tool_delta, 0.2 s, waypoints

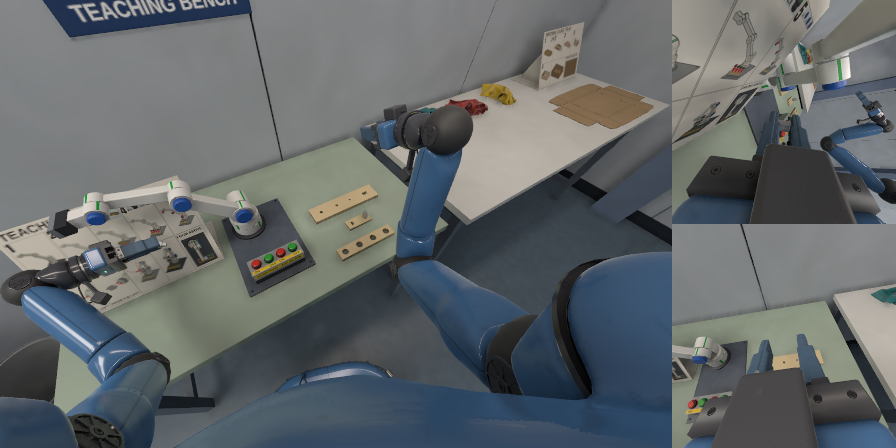R 90 319 526, -39 47 79, 88 -6 47, 36. L -491 541 341, 72 25 64, 48 -85 -21, 17. Base. Camera 1507, 0 80 60, 100 0 0

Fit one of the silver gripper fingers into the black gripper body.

R500500500 L518490452497509489483 B500500500
